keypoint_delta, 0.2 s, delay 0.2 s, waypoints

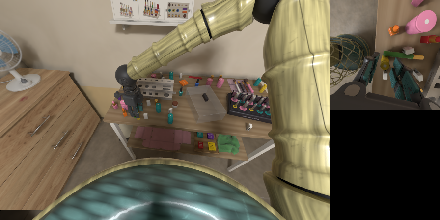R -157 516 417, -1 100 0, 29 0 96, 39. Camera 582, 0 77 64, 100 0 0

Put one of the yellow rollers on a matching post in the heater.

R500503499499500500499500500
